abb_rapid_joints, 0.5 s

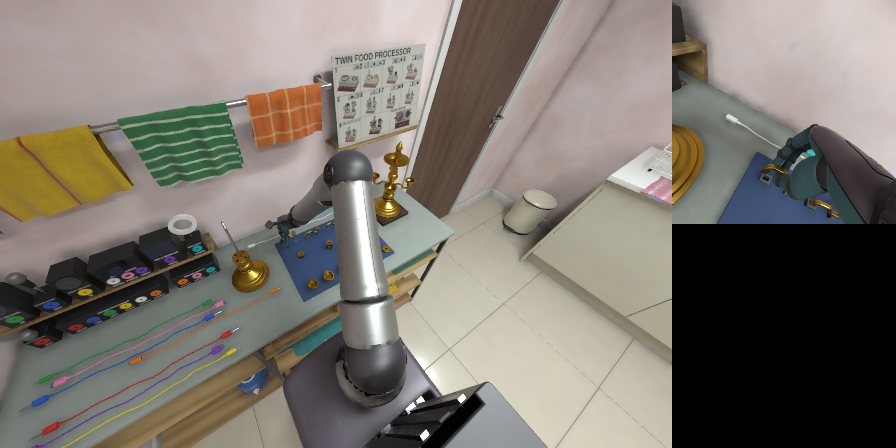R joints 22 55 20 92 -13 0 2, 654 -15 908, 0 17 -99, 100 -1 0, 4, tips 15 37 124, 24 56 125, 7 56 126, -10 42 56, -22 41 51. Torso joints 770. Base. Camera 11 112 1655, 58 -35 -74, -52 -86 0
MoveAbsJ [22.4,55.2,20.5,91.6,-13.4,0.1,1.9], vmax, fine, tool0;
g_MoveTo 3.9;
Set_thumb [15.4,36.9,124.3];
Set_index [24.0,55.6,125.3];
Set_middle [7.0,56.0,125.7];
Set_ring [-10.1,41.9,56.5];
Set_little [-21.8,41.3,50.8];
Set_torso [770.1];
Set_base [0.0,0.0,0.0];

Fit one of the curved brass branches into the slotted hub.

MoveAbsJ [29.5,52.7,41.0,91.2,-20.5,15.6,-11.4], vmax, fine, tool0;
g_MoveTo 0.0;
Set_thumb [16.1,46.1,121.2];
Set_index [23.0,51.2,123.8];
Set_middle [6.1,51.5,123.5];
Set_ring [-10.2,42.0,56.4];
Set_little [-21.4,41.3,50.7];
Set_base [-0.1,0.0,0.0];
